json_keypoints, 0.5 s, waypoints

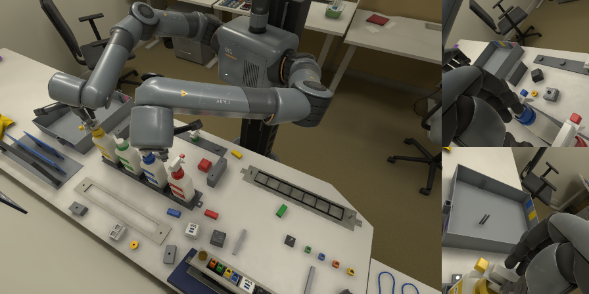R 669 -236 252, 0 -1 -100, -30 -96 1, 17, tips 16 29 124, 25 62 125, 6 63 125, -13 42 58. L 609 99 315, 1 -2 -100, 24 97 -2, 36, tips 17 -21 124, 26 -73 125, 6 -73 124, -13 -40 66. Base. Camera 755 463 794, -45 -41 -79, -67 74 0
{"right": {"points": [668.8, -235.0, 372.2, 674.7, -218.4, 252.1, 663.7, -254.0, 252.4], "thumb": [16.3, 29.0, 124.1], "index": [24.9, 62.2, 125.2], "middle": [5.6, 63.2, 125.1], "ring": [-13.5, 42.4, 58.0]}, "left": {"points": [608.1, 101.4, 435.3, 615.4, 126.5, 314.9, 602.2, 72.0, 315.8], "thumb": [17.1, -20.7, 123.9], "index": [25.9, -73.4, 124.6], "middle": [5.6, -73.1, 124.2], "ring": [-13.1, -39.9, 66.3]}, "base": [0.0, 0.0, 0.000]}

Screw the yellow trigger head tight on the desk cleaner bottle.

{"right": {"points": [668.7, -235.2, 372.2, 677.2, -210.3, 252.0, 661.0, -262.6, 252.5], "thumb": [16.3, 21.3, 123.1], "index": [25.8, 72.5, 125.2], "middle": [5.6, 72.5, 125.1], "ring": [-13.1, 40.2, 66.4]}, "left": {"points": [608.0, 101.3, 435.5, 615.4, 126.5, 315.0, 602.2, 71.8, 315.9], "thumb": [17.5, -20.1, 124.0], "index": [26.0, -73.4, 124.5], "middle": [5.6, -73.2, 124.2], "ring": [-13.2, -39.9, 66.4]}}
